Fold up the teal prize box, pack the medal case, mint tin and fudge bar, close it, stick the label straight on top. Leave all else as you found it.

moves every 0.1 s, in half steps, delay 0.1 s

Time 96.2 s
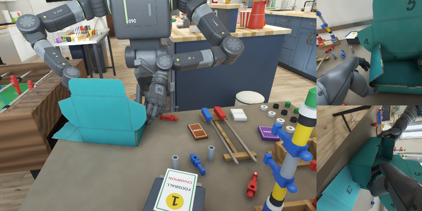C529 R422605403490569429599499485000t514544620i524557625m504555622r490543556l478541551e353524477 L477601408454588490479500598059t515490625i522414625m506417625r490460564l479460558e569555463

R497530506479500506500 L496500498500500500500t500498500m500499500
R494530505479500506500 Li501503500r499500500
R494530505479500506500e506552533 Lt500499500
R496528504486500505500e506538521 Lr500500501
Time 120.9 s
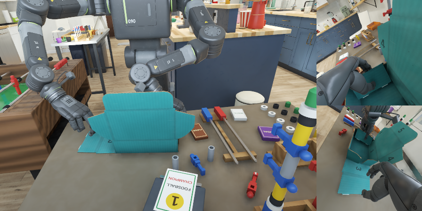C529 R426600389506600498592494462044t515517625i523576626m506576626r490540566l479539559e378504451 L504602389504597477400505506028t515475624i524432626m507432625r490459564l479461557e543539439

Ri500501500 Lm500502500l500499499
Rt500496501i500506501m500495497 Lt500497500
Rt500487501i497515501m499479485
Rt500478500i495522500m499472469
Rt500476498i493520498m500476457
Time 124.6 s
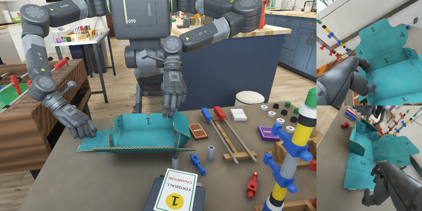C529 R423609390505600497592495461028t516517607i516576607m506544574r490540566l479539559e374514454 L498587394482598493487505599039t515480624i524426625m506426625r490460566l479461559e576519446

L489502500501542499500
L487502501503544500500
L487500498503544500500
L489502500503542500500
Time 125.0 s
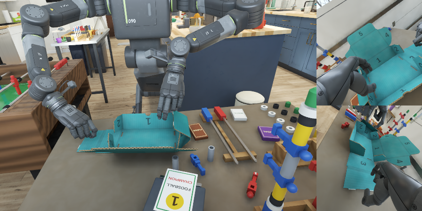C529 R423609390505600497592495461028t516517607i516576607m506544574r490540566l479539559e374514454 L496588394482598500516503599039t515480624i524426625m506426625r490460566l479461559e578516447

L489502500501542499500e493472490
L489504500501542499500e485466484
L487502498501544499500
L486502500503544500500
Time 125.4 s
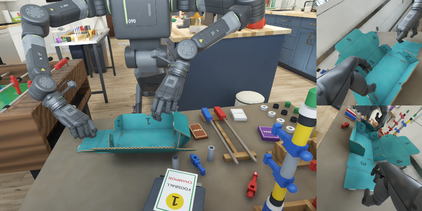C529 R423609390505600498592495461028t516517607i516576607m506544574r490540566l479539559e374514454 L493589394483598506543502590039t515480624i524426625m506426625r490460566l479461559e577511446

L487502501503542500500
L489504500503542500500
L490518498500536500500
L492538500500526500500
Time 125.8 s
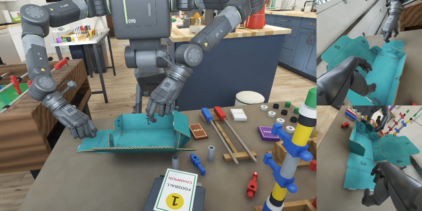C529 R423609390505600497592495461028t516517607i516576607m506544574r490540566l479539559e374514454 L491590394486598513567500574039t515480624i524426625m506426625r490460566l479461559e572504442

R501498501 L496568504500516500500
L498586504
L500582503e477558497
L500564503e480542497
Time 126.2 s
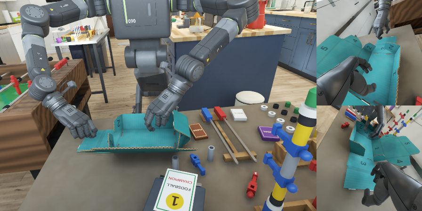C529 R423609390505600497592495461028t516517607i516576607m506544574r490540566l479539559e374514454 L490601393488598515576500565039t515480624i524426625m506426625r490460566l479461559e569514441

L501546501
L500538503
L500522503
hold
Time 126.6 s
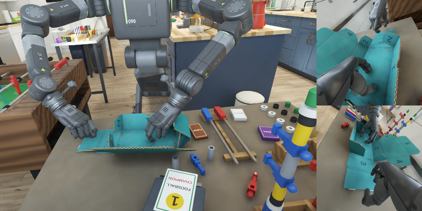C529 R423609390505600497592495461028t516517607i516576607m506544574r490540566l479539559e374514454 L490611393487598514576501565038t515481624i524426625m506428624r490460566l479461559e566520440

Lm500496502
hold
Lt500500501m500495503
Ri500501501 L504518507m499494503
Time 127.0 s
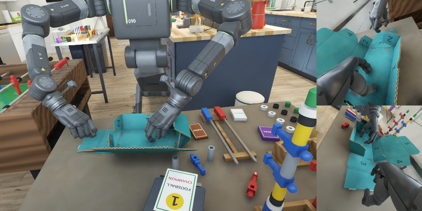C529 R423609390505600497592494461028t516517607i516576607m506544574r490540566l479539559e375515454 L490611393487598513576501565039t515481624i524426625m507429624r490460566l479461559e565521440

Rt501497506i500505508m500500508 Lt499499501
Rt502488514i502516516m499507528 Lm499493503
Rt499479516i505524515m499534546 Lm499492503
Rt496475509i505521507m500557540 Lm499491503
Rt500484503i506510501m501547522
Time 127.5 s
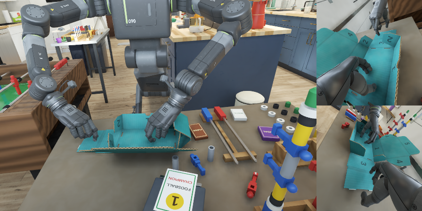C529 R423609390505600497592494461053t517505620i518595624m505552605r490540566l479539559e375515454 L490611393488598514576501565038t515481625i524426625m506429624r490460566l479461559e565521440

Rt500493500i504504499m501528503 Lm500490503
Rt500497500m501513499 Lm500490504
Lm500489504
hold
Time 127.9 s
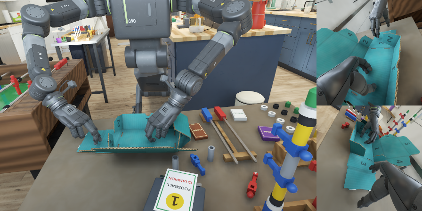C529 R423609390505600497592494461096t515489623i524606624m506602625r490540566l479539559e375515454 L490611393488598514576501565038t515480625i524426625m506428624r490460566l479461559e565521440

R503496500497498500500t500505501i500492501m500494500 Lm499488504
R510490499489496503500t500510501i500486501m500488500 Lm499487504
R516484499480494505500t500514501i500486501m500488500
R518482499477492508500t500513500i500488500m500488500 Lt500500499m500486504
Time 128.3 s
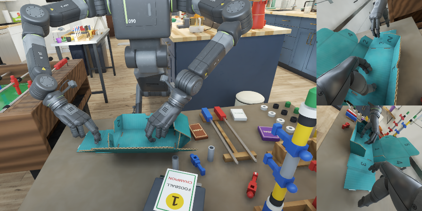C529 R424608390505600495592494462090t515493624i524598625m506599625r490540566l479539559e374514454 L490611393487598513576501565038t515480625i524426625m506428624r490460566l479461559e566521440

R518482499476492506500t500512500i500488500m500488500
R520480498476492506500t500513500i500488500m500488500 Lm500485504
R520482498476492506500t500513500i500488500m500488500
R520482498476492506500t500511500i500488500m500488500 Lm499484504
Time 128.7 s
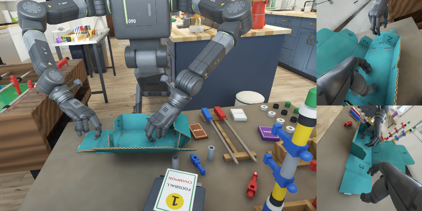C529 R427605390501598479594492468058t515510624i524582625m506584625r490540566l479539559e371510455 L490611393487598513576502565039t515481624i524426625m506428624r490460566l479461559e566521441

R518484499476492506500t500510500i500489500m500488500 Lm499483504
R518482499476492506500t500509500i500495500m500495500
R518482499476490506500t500503500i500497500m500495500 Lt500500501m499482505
R520482498476490506500t500503500
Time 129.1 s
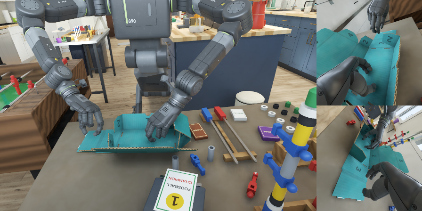C529 R431601389498593463596492474031t515523625i524568626m506570625r490540566l479539559e370508456 L490611393487598512576502565038t515481624i524426625m506428624r490460566l479461559e566521441

R518484499476492506500t501503499i500497499m500497499 Lm499481505
R518484499476492506500t500501500i500499500m500499500
R518484499476492506500t500501500
R518484496476492506500 Lt500502500m500480504
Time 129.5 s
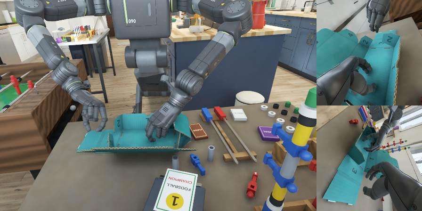C529 R434598389497586448598493481025t515526624i524566625m506567625r490540566l479539559e370507456 L490611393487598513576502565038t515480624i524426625m506427625r490460566l479461559e566521441

R518484496476492506500
R518484496476492506500
R517484498476492506500 Lm500479504
R517486498477492505500
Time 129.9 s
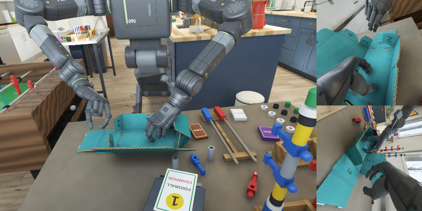C529 R438594388496576435599494487026t515526624i524567625m506567625r490540566l479539559e370506456 L490611393487598512576502565038t515480624i524426625m506427625r490460566l479461559e566521441

R517486498479492506500 Lm499478504
R518486496477492508500
R520486495476492506500 Lt499503500
R524494494480492505500e504522499 Lm499477504
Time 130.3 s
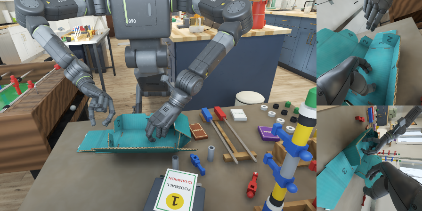C529 R441590387497564424600497493026t515526624i524567625m506567625r490540566l479539559e371506456 L490611393487598512576502565038t515480624i524426625m506427625r490460566l479461559e566521441

R533502488484494504500e509534497 Lt499503501
R544514480e524536488
R544522480496498501500e533530483
R529516487 Lt500501500
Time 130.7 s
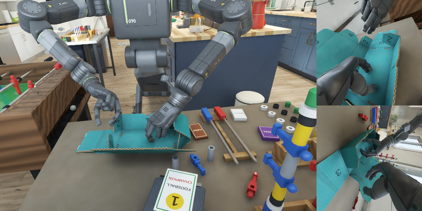C529 R448590385498555417600500498026t515526624i524567625m506567625r490540566l479539559e373512455 L490611393486598512576503565043t515482625i524426625m506421626r490460566l479461559e566521441

R511506495 Lt500500499m500486501
Lt501494499i499502500m500503500
Lt501487498i499505499m500512498r500500498l500499498
Lt502478495i499510498m499520497r500500497l500500497
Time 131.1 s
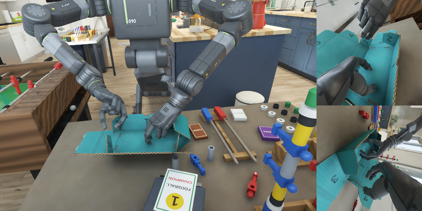C529 R452592383498555416600500498026t515526624i524567625m506567625r490540566l479539559e376514453 L490611392486598511576503565047t515481624i524427625m507410626r490460566l479461559e566521441

Lt503468489i499514496m499525495
Lt502479493i499509498m499519497r500500497l501500498
R499498501 Lt499521505i501489503m500502504r500500502l500500502
Lm500494506r500500502l500500502
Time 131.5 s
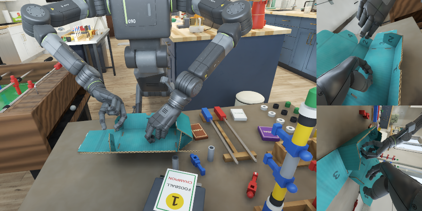C529 R451592383498555416600500498026t515526624i524567625m506567625r490540566l479539559e376514453 L489612392486598512576502565001t517452616i522440622m506431620r490460563l479461556e566522441

Lt498524506i501486503m500491506
Lt498516502i501493500m500489505r500500502l500500502
Lt498515502i500499500m500488505
Lt498516502m501486505
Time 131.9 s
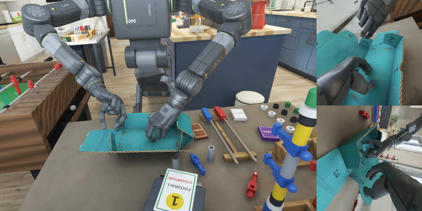C529 R451592383498555416600500498026t515526624i524567625m506567625r490540566l479539559e376514453 L490612393487598513576502565028t516472623i524425626m506433623r490460565l479461559e566521441

R501500499t500501500i500498500m500498500 Lt498515502m501485505
R502508487503500500500t500503499 Lt498514501m501484505
R504518472504500499500t500501500m500499500 Lt498513501m500483505
R505526459506500500500t500501500i500499500m500499500
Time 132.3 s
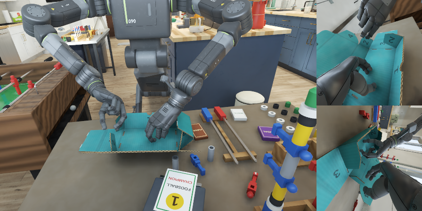C529 R451593383499555417600500498023t515527624i524565626m506566625r490540566l479539559e376515453 L490611393487598513576502565037t516480624i524425626m506430624r490460566l479461560e566521440

R507526458506500500500t501511497i499494498m500494498r500500498l500500499 Lt498509501m500482505
R507518469t500502500i500497500m500497500r499500500l501500500 Lm500482504
R502510484503500500500t500505499i500497499m500497499 Lt498505500m500481504
R500500497t499495502i500502501m500501501r500500501l500500501 Lt499503500m500481504
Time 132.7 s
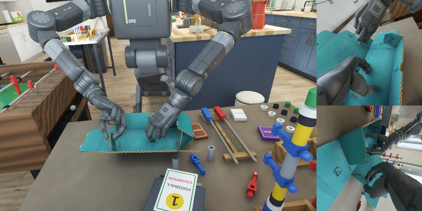C529 R452598375498558419600500498012t516534623i523561625m506562624r490540565l479539559e380521452 L490611393487598513576502565044t515486625i524425626m506429625r490460566l479461560e566521440

Rt500499500i500499500m500499500 Lt499501500
Rt501509498i499495499m500495499r500500498l500500498 Lt499498500
Rt500502500i500497500m500497500r500500501l501500500 Lt500497500
Rt500501501i500497501m500497501r500500501 Lt500495500m500491503
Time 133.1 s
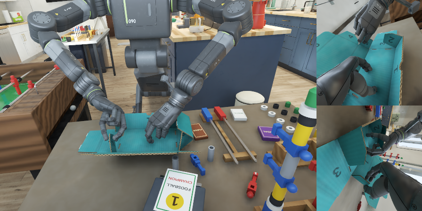C529 R452598375499558419600500498012t515533623i523560625m506561625r490540566l479539559e380521452 L490611392486598512576503565050t514488625i524425626m507420626r490460566l479461560e566521441

Rt499499502i501498501m500497501r500500501l500500501 Lt501495499m500494502
Rt500502501i500496500m500496500 Lt501494499m500497502
Rt500504500i500494500m500495500 Lt501494499m500499502
Rt500506500i500495500m500495500 Lt501496500m499500503
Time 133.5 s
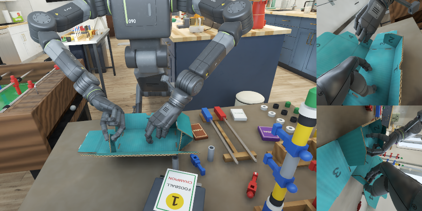C529 R452598375498558419600500498006t515535625i524556625m506556625r490540566l479539560e380521452 L490611392486598511576503565047t514483624i524425626m507417626r490460566l479461560e566521441

Ri500496500m500496500 Lt501498500m499501502
Rt501510497i499495498m500497498r500500499 Lt501500500m499502502
R500500500t502522490i497489495m499491494r500500497l501500498 Lm499503502
Rt504533482i495483491m499486490 Lm499504502
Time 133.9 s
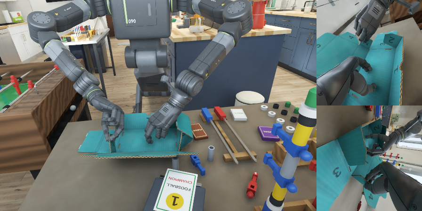C529 R452598375498558419600500498000t515538625i524553626m506553626r490540566l478539560e380521452 L489611392485598511576504565042t515480624i524425626m507419626r490460566l479461560e566521441

Rr500500497l501500497 Lm499505501
Rt504532483i494482491m500486492r500500497 Lm500506501
Ri491481491m501491496r500500497l501500497 Lm500507501
R500502511496500501500t502528485i491479490m500497500r500500497 Lm500508501
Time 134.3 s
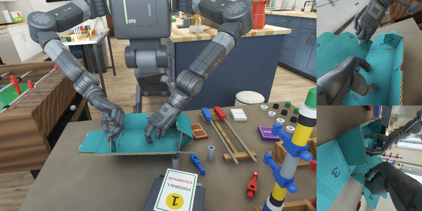C529 R453597375499558419600500498000t517542623i528554626m505541618r490540562l479539557e380521452 L489611392485598511576504565042t515480624i524425626m506420626r490460566l479461560e566521441

R505500523490500501500t503527486i494477489m500497499r500500497l500500498 Lm499509500
R508504531i494476489r500501497l500500498 Lm499509500
R508506534500500500500 Lm499510500
R505508534508500500500t503528486m500497498r500501498l500501498 Lm499510500
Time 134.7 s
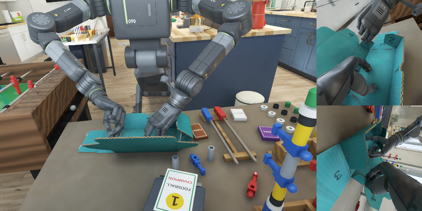C529 R453598378499555416600500498000t516543623i524555626m505540619r490540559l479539554e379521452 L489611392485598511576504565042t515480624i524425626m507421626r490460566l479461560e566521441

R503512533513498502500 Lm499511499
R502518531516498502500e503480494 Lm499510499
R502522531517500500500i493474488r499501499l500501499e507484493
R502520523514500500500
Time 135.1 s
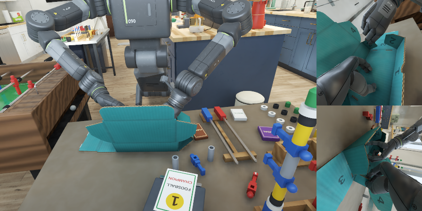C529 R454599384499559420600500498000t517544623i525556627m505539618r490541557l479540552e379519452 L489611392486598511576504565039t515480624i524425626m506426625r490460566l479461560e566521441

Rt502526486i493473486m500499500r500501499l500501499 Lt500501501
Rm500501501r500502499
Lt499501501
hold
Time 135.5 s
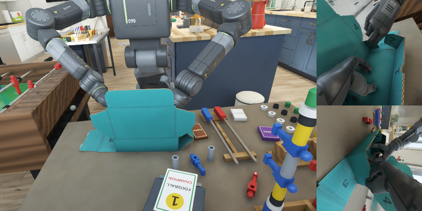C529 R454601386499563422600499498000t517544623i524556627m505537616r490542556l478541551e379518452 L489611392486598512576503565038t515479624i524425626m506428625r490460566l479461560e566521441

Lt499503500m500504500
Le507526510
Ri493472486m500502502 Lm500503500e514544520
L508520512t499503500m500502500e516556526
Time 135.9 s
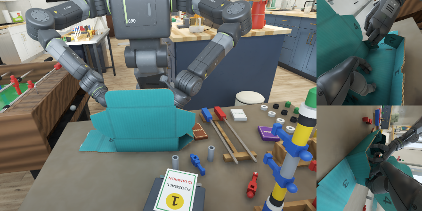C529 R454601386499563422600499498000t516545623i524556627m505537616r490543556l478541551e379518452 L489611392486598512576502565037t515480624i524425626m506429625r490460566l479461560e566522441

Lm500501501e512556527
Rm501503503 Lt499504501m500501501e509554527
Le508554529
Rt500526486m501504504 Lm500500502e505554528
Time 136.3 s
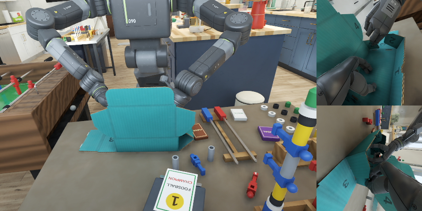C529 R454601387499563423600499498000t517544623i525556627m504537616r490543556l478541551e379518452 L489611392486598512576502565037t515479624i524425626m506428625r490460566l479461560e569531445

Lt499505500m500500501e501554530
Lm500499501e498550530
Lt499506500
Lm500499502
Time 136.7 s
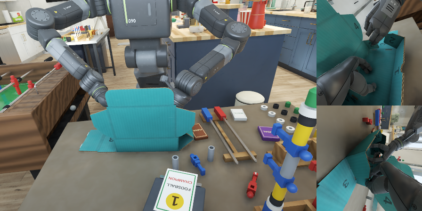C529 R454601387499563423600499498000t517544623i524556627m505537616r490543556l478541551e379518452 L489611392486598512576502565038t515480624i524425626m506427625r490460566l479461560e569540450

Lt499506501m500498502
hold
Rt500525487i492471485m501506504
L507518510t499507501m500497502
L504494510t499510500i500498499m500494502
L500458508t499508501i500500499m500495503
L493422507t500507500i500494500m500491502
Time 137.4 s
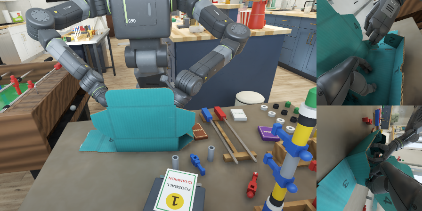C529 R454601386499563423600499498000t517544623i525556627m505537616r490543556l478541551e379518452 L490611393487598513576501565044t514484625i524425626m506425625r490460566l479461560e570540451

Rm501507506 L489398500t501507500i500489501m500490499
L493396504t501510499i500485500m500487498
L498394507t501513500i500483500m500486499
L517404509503494503500t500516499i500486500m500484499
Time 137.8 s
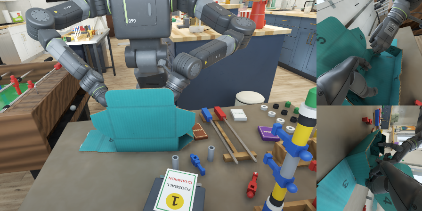C529 R454601386499563423600499498000t516544623i525556627m505537617r490543556l478541551e379518452 L488595394488598514576500565065t515494625i524414626m506413626r490460566l479461560e573534450

L536424512504484504500t500514499i500487499m500486500
Ri491470484 L565452516507474507500i500492498m500491499
L584470516507468510500i500495499
L590486517507464513500e572476564
